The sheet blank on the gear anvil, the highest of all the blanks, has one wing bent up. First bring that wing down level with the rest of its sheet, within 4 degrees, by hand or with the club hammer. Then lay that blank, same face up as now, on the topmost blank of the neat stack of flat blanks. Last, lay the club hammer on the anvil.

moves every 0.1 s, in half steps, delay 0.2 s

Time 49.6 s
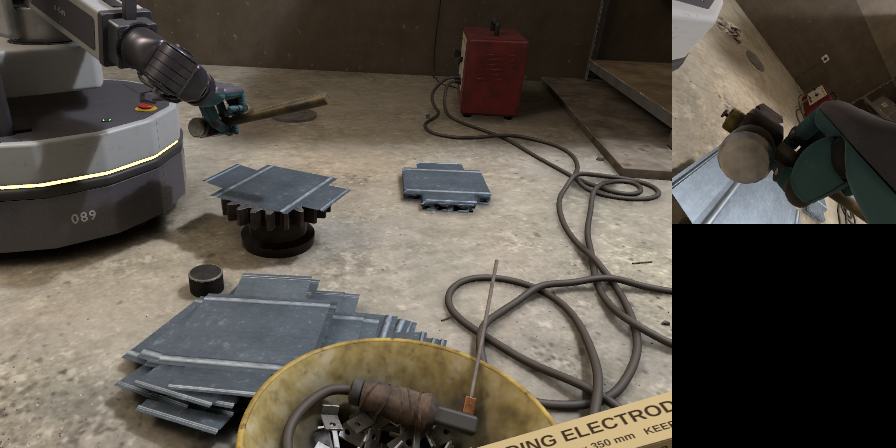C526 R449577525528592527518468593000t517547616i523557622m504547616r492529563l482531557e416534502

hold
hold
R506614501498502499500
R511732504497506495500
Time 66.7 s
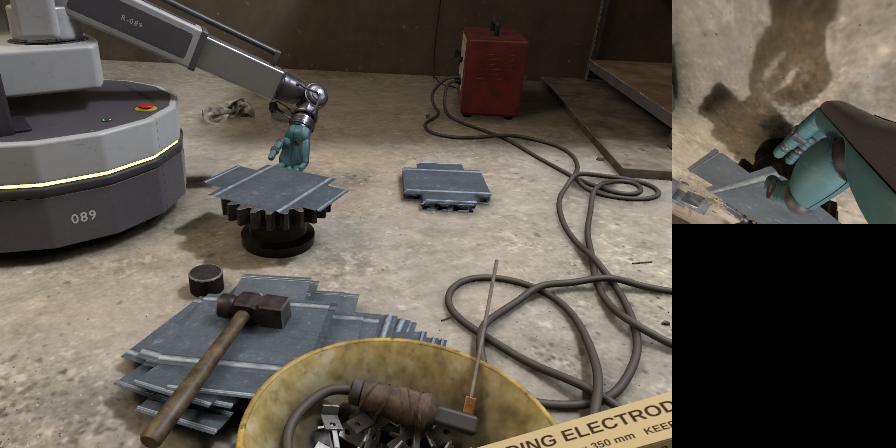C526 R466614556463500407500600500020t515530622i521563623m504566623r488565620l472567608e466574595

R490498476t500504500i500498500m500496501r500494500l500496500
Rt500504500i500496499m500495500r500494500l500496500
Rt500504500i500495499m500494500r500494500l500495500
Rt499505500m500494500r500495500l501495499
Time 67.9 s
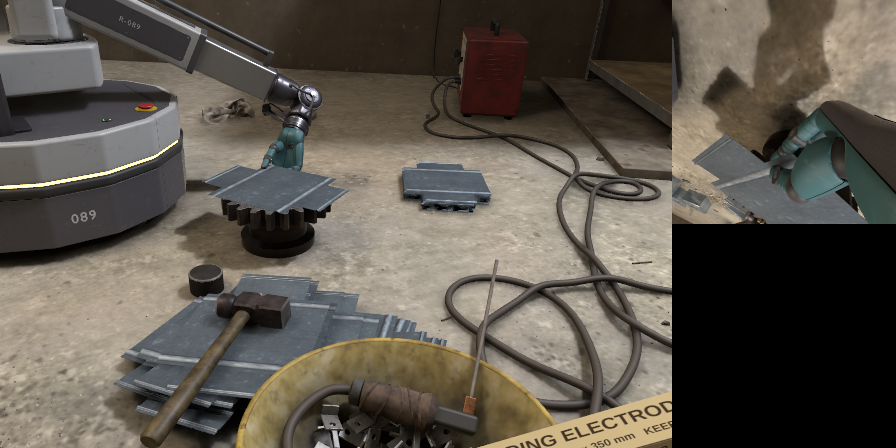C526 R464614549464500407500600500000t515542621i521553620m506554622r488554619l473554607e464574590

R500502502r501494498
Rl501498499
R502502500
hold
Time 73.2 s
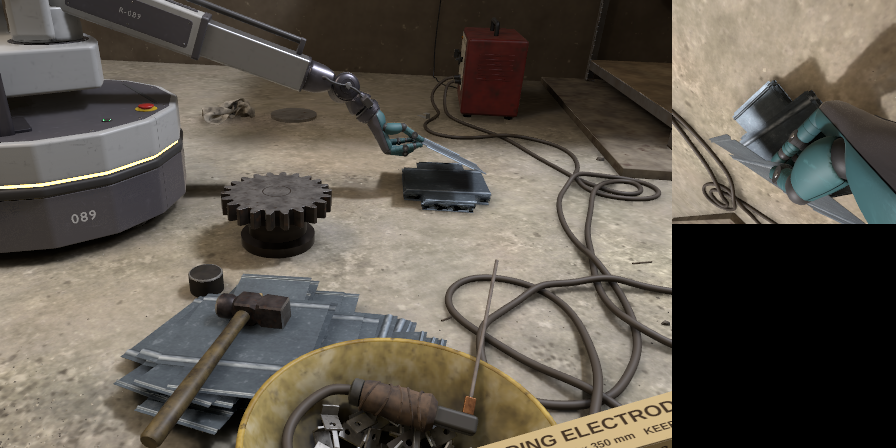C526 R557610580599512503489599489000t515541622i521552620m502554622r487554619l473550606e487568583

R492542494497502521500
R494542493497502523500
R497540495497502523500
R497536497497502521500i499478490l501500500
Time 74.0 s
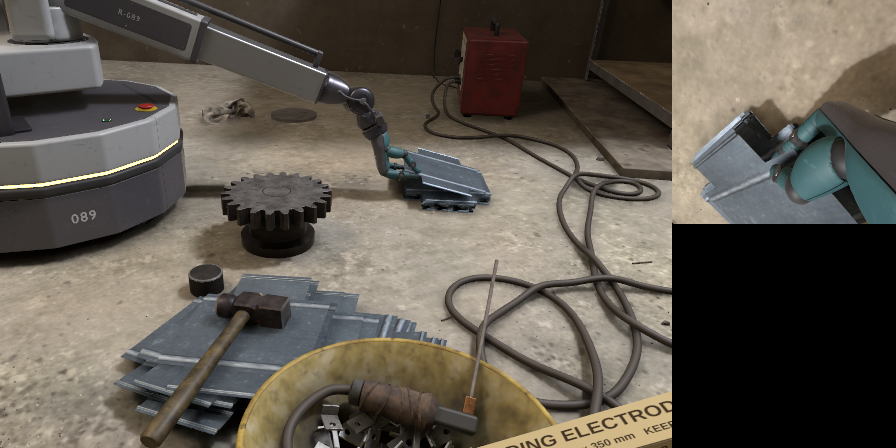C526 R555628578592539499461591486000t516542621i520555621m502552622r488551619l472551606e497574584

Ri499477489m502493496r500501500
R500504500
Ri499476489r500496498l500499500
R500502500500502510500t502522489i499488495m500496498r500498499l500499500
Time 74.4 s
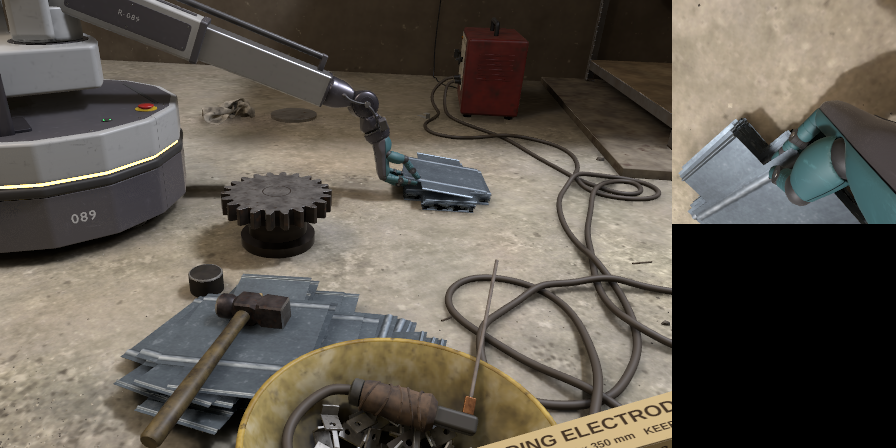C526 R555630578591542499458590486000t516541621i521555621m504551622r488551619l472551606e498574584

R502496501502504516500t500499500i500499500m499500500r500500501l500499500
R504492501503508522500i501500500r500501501l501500500
R504492501506512527500t500500499i501500500m500501500r500501500
R504492501509512531500t500502499i500499500r500502500
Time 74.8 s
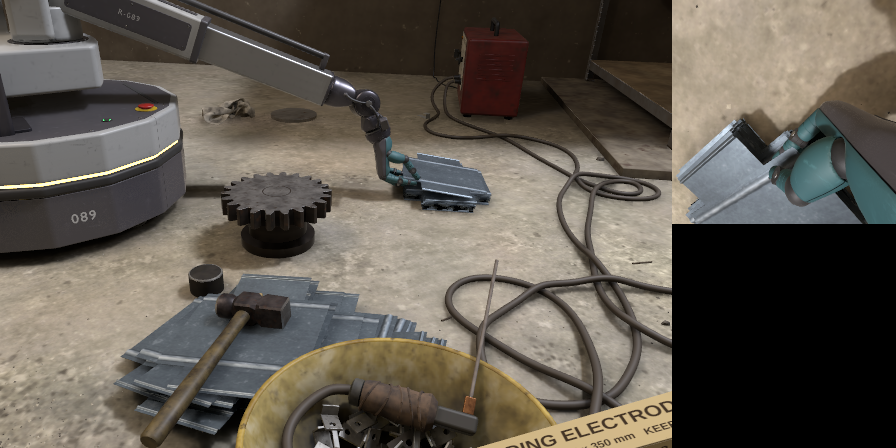C526 R555630578588547498453587488002t516538622i520557622m503552622r488551619l472552607e502572584

R502494500509512531500t500502499i499499500m500502500r500502500
R498494499510510526500t501500499i499503501m500505500r500506500l499504500
R493494497509510522500t501499498i500508501m500510500r500507500l499511501
R487496497508508519500t501498499i500511501m500511501r500508500l501515500
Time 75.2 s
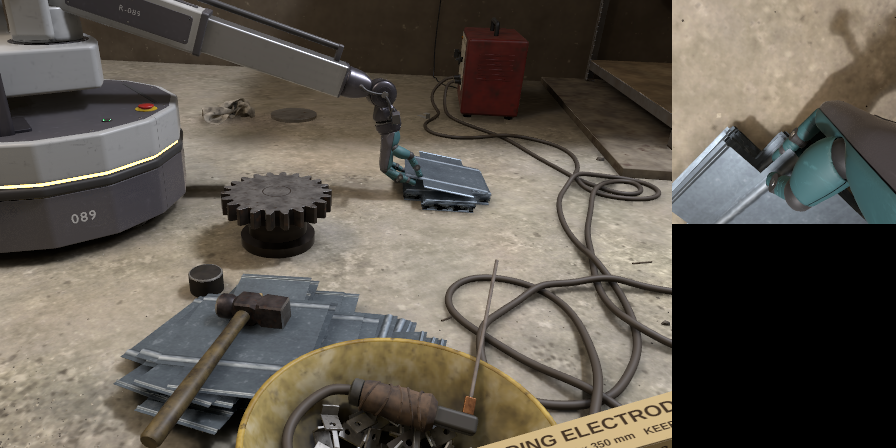C526 R554629578575566494434575498011t515531623i520559622m503554622r488554619l472556607e512567583

R483498496508506515500i501510500r500509500l502512499
R479500497507504513500r500506500l501508499
R479500497505504513500i501499499r500503500l499502500
R479500499503502514500t499500500i500495500m501500500l499499500
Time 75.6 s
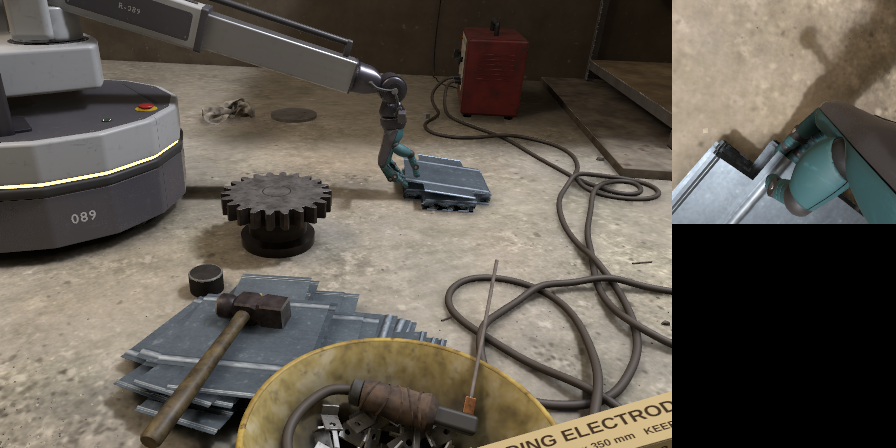C526 R551629578568573494427568505023t516530622i521570623m503565623r488565619l473570608e514565580

R479500499501502514500
R481492498500502510500
R481480498l500498500
R482464500500504502500
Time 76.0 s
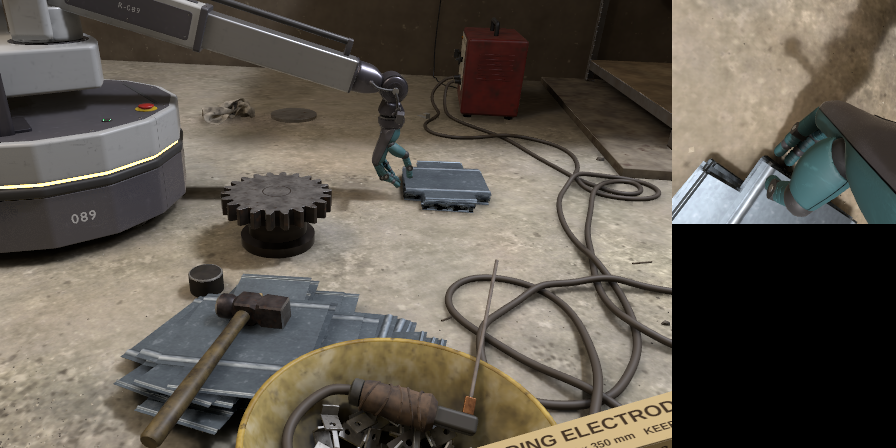C526 R545629577560580495420560508022t515529622i521566623m504566623r488567619l472570608e514564580

R482452500500508500500
R484442500500514500500
R484430500500518500500
R484422502500520500500
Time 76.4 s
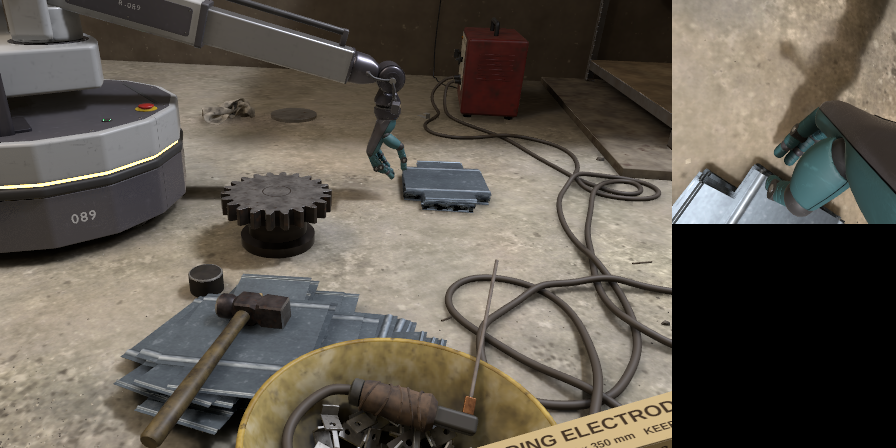C526 R542621577559580492421560511022t515529622i521566623m504566623r488567619l472569608e511555579

R484418502500522500500
R488436501500518500500
R494470499
hold
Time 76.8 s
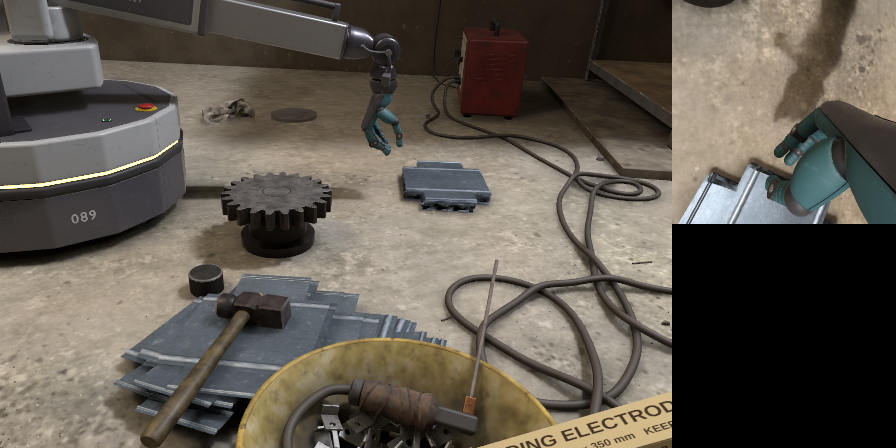C526 R538603577557580483423560524022t515529622i521566623m504566623r488567619l472569608e507541580

hold
hold
hold
Rt500499501i500502500
Rt500491502i501512501m500507501r500496499l500499500
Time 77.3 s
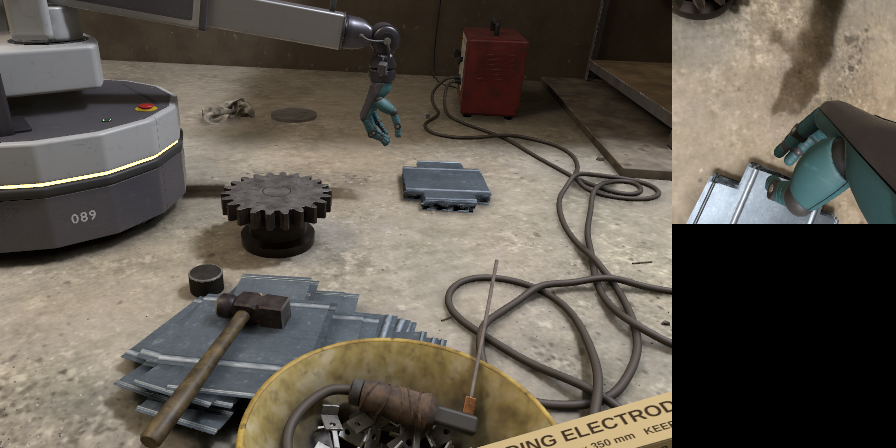C526 R538602577557580482424560525022t515529622i521566623m504566623r488567619l472569608e507540580

Rt500477503i502525500m500519503r501483491l503489498
Rt501470501i502531497m501531501r503470475l507473487
Rt501472498i502525495m502531498r503472464l508469472
Rt500482497r503483470l506478470
Rl503492478
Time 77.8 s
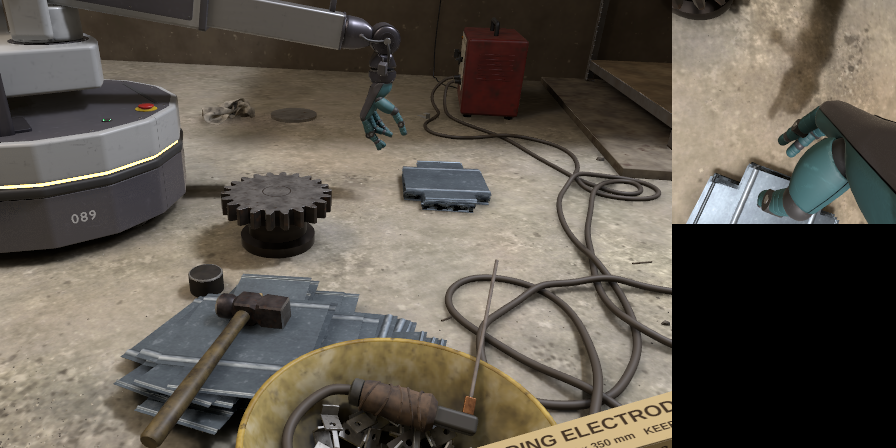C526 R538602577557580482424560525083t515499624i523598621m505596625r490537595l479542595e507540580

Rl502497489
Rr500500498l502499495
R494498485500508502500t500504500i500497501m500496500l501499497
R484496461501524506500t500507500i500494502m500492500l501500498
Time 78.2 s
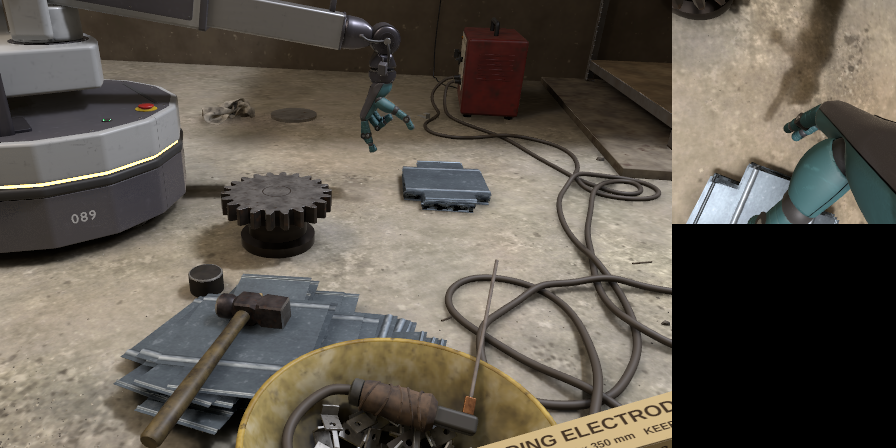C526 R538602577557580482424560525093t515491622i524603619m506605623r492531579l481533573e507540580

R476494442502534508500t500510500i500491503m500490500
R472494435502538508500t500511500i500490502m500489500
R472496435504538507500t500511500i500490502m500489500
R474496434504538507500t500511500i500490501m500489500
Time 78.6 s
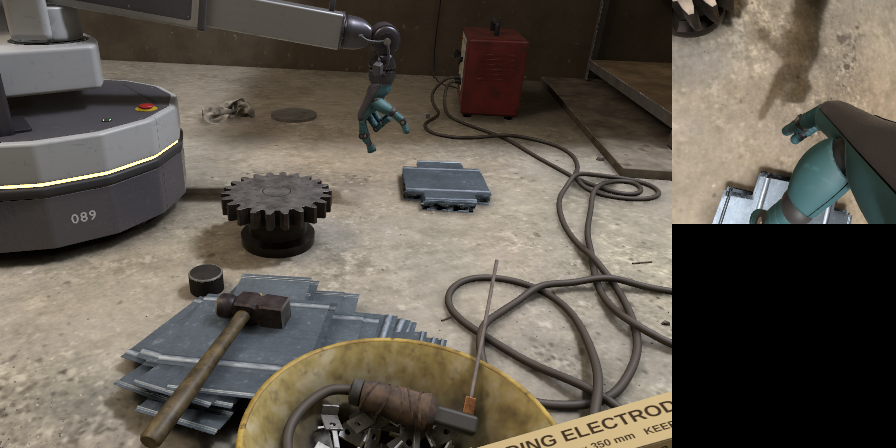C526 R533601565548583472428556542078t515501622i524594622m506594623r492531578l481532571e506539571

R475496436504538507500t500509500i500490501m500490500
R475498436504538507500t500507500i500490500m500490500
R474500434504538507500t500505500i500490500m500495500
R474500434504538507500t500505500i500497500m500495500
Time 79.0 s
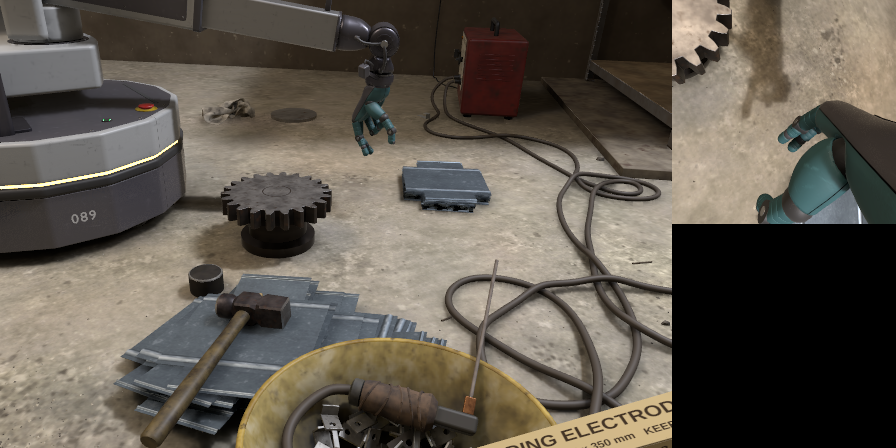C526 R527601551534586463440551562053t515513622i524581623m506580623r492531578l481532571e504538557

R476498434505538505500t500506500i500497500m500496500
R476498434505538505500t500500499i500496500
R474500432505536505500t501513497i499488499m500491498r500499497l501499497
R474500434507536504500t500498500i500499500m500499500r499500500l501500500
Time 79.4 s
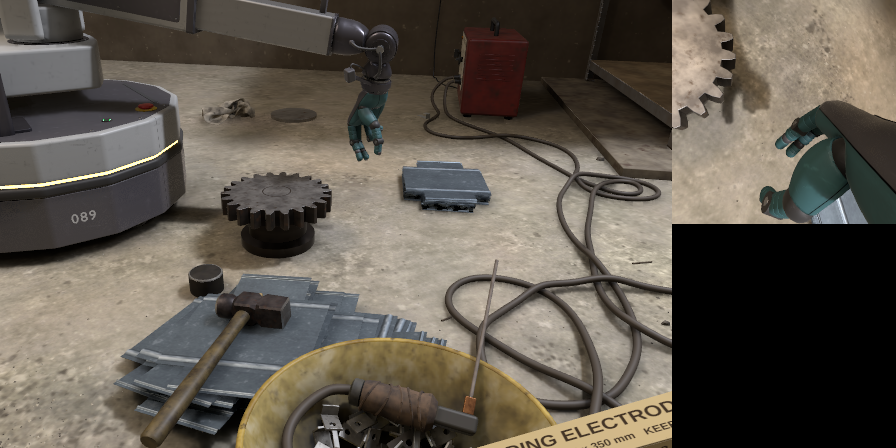C526 R522600538521589459456546577042t515519622i524576623m506575623r492531578l481532571e502538541

R474500434507538504500t500499501r500500501
R474500432507538504500t499497501
R474502432507538503500
R474502432507538503500t500501500
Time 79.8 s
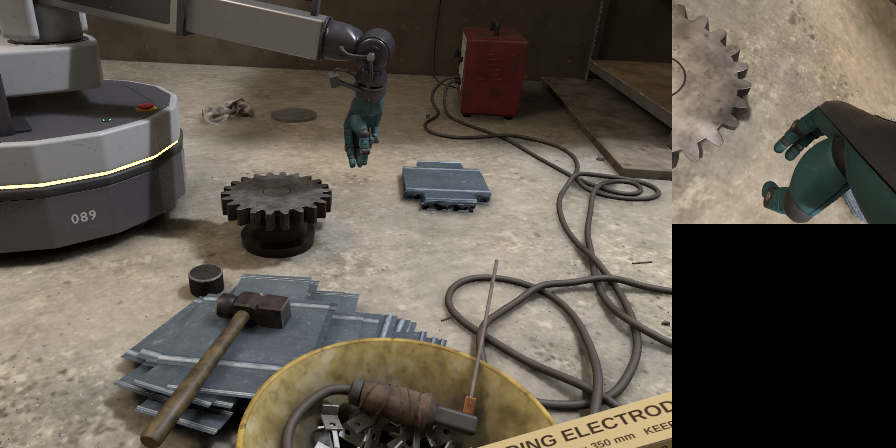C526 R515601524506591460478541589038t515520622i524573623m506573623r491531578l482532570e497538524

R474502432507538503500
R474502432506538501500
R474502432506536501500
R473502430508536500500
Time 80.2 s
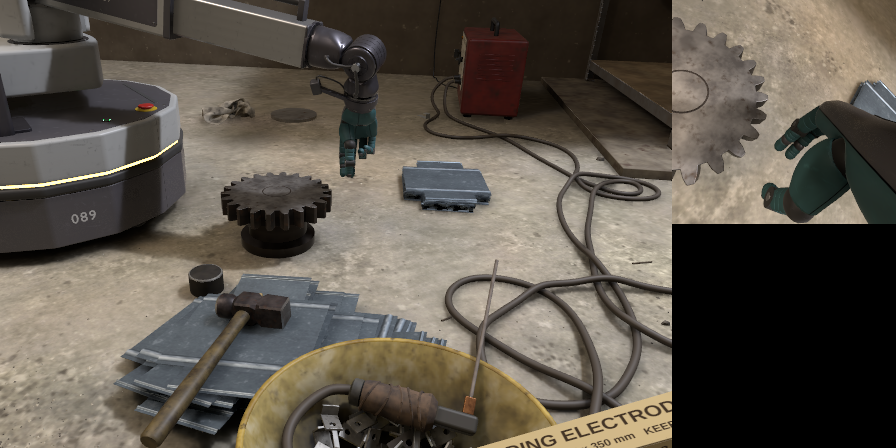C526 R509601509494593465504535593038t515521622i524574623m506574623r492531578l482532571e491539508

R473502430508538500500
R472502433506538499500
R472504433506538499500
R471504431508536498500
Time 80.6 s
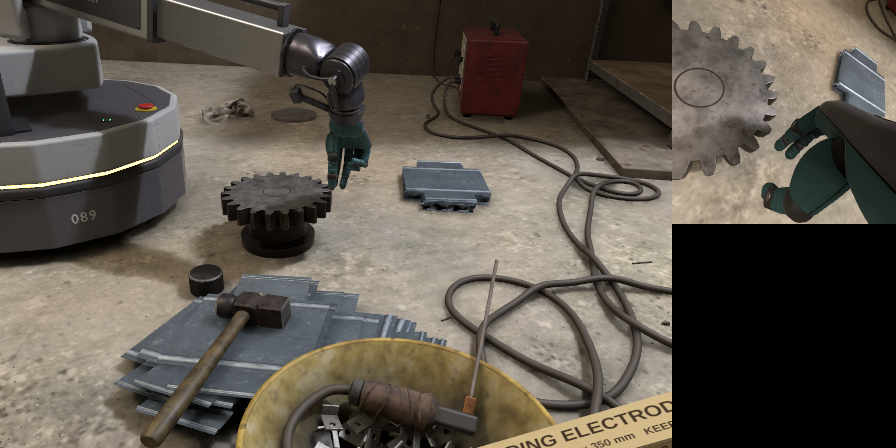C526 R502602493485596475534529590038t515521622i524574623m506574623r492531578l482532571e483540491

R473504430508536498500
R472504433505538497500
R472504433505538497500
R472504433505538497500
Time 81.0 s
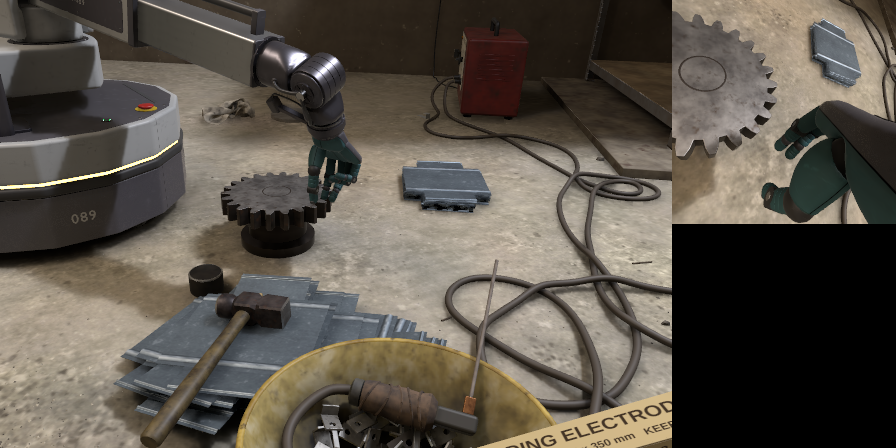C526 R496603478480597485558524578038t515521622i524574623m506574623r492531578l482532571e473542476

R471506431505538495500
R469506431505536495500
R469506431505536495500
R469506431505538495500
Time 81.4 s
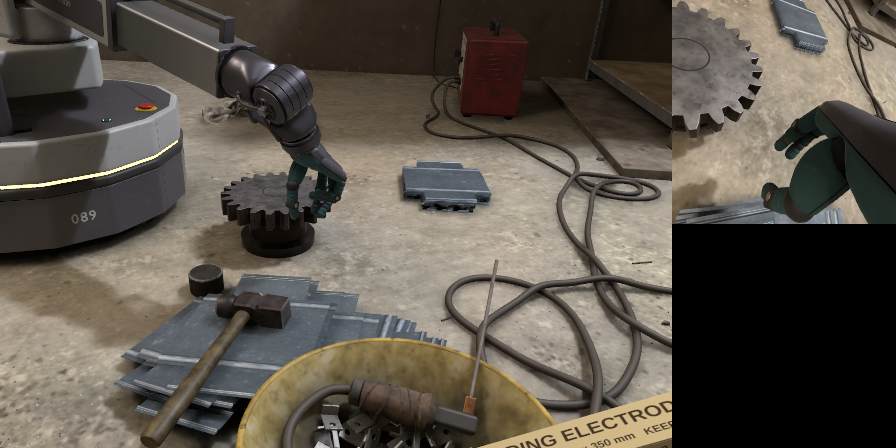C526 R490604466481598494576519562038t515521622i524574623m506574623r492531578l482532571e461544463

R470506433503538493500
R472506433503538493500
R470506433503538493500
R469506431503538493500
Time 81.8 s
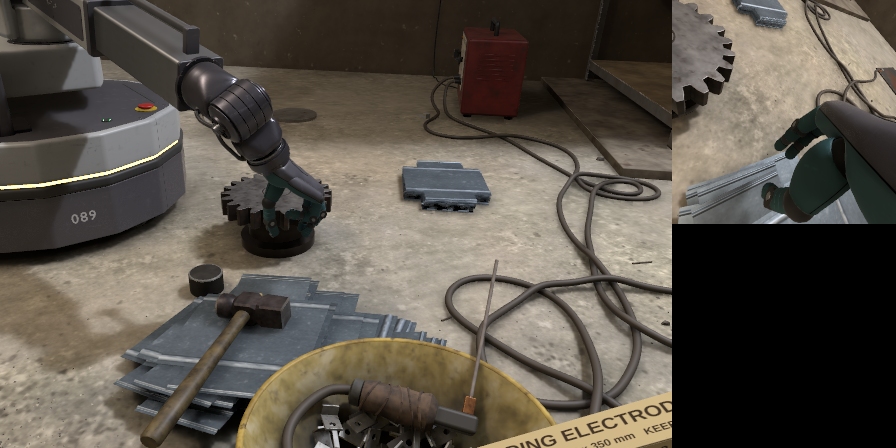C526 R484606451485599503591513539038t515521622i524574623m506574623r492531578l482532571e450547452

R470508433501536494500
R470510433501536494500
R470510433500538492500
R468508434500538492500
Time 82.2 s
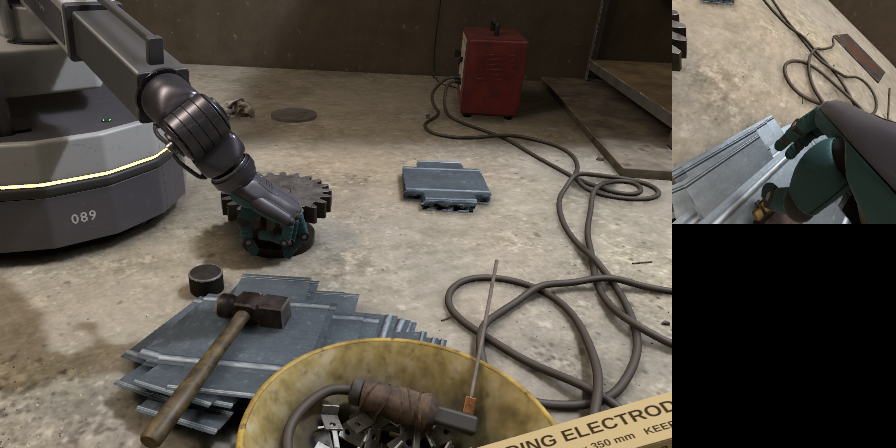C526 R478608437491599509599508512038t515521622i524574623m506574623r492531578l482532571e439550444

R468508436500538492500
R470510435498538492500
R475510448499528494500
R488504476500514498500
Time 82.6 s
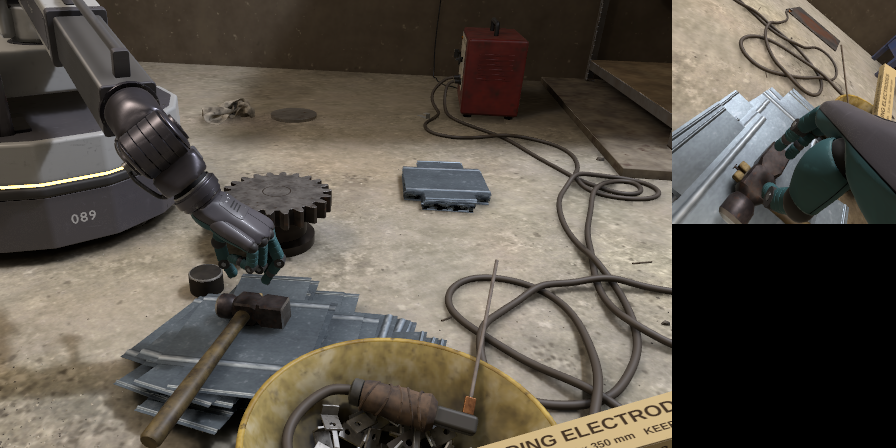C526 R471610422500599511599502483038t515521622i524574623m506574623r492531578l482532571e429553437

hold
R502498501498500500500
hold
R498514500
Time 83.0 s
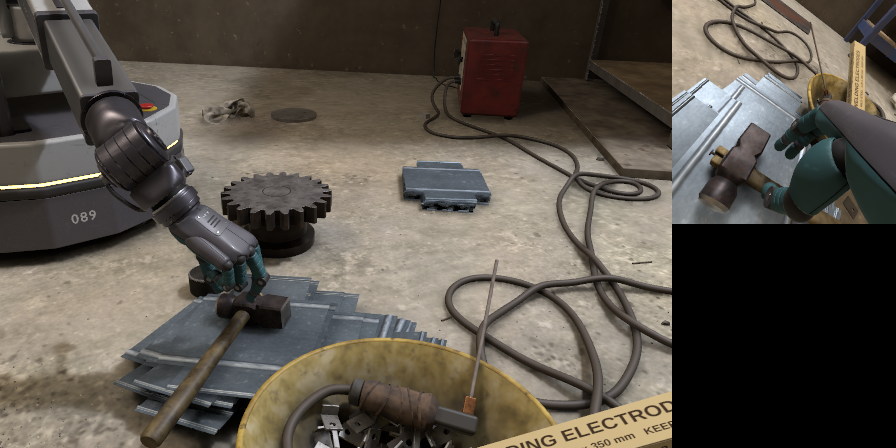C526 R469611417503599511596500474038t515521622i524574623m506574623r492531578l482532571e427554436

R496540501498498500500
R498554500
R499552502498498500500
R500544500
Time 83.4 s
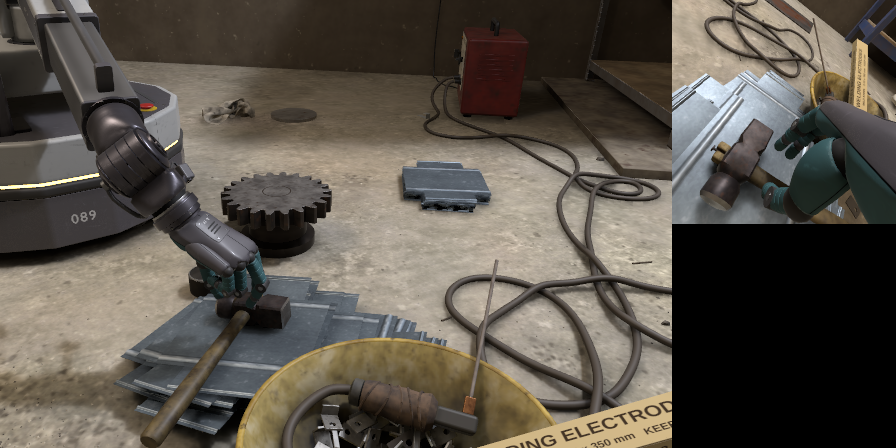C526 R469617417503599510597500475038t515521622i524574623m506574623r492531578l482532571e427560436

R500542500
R500530500
R500512500
hold
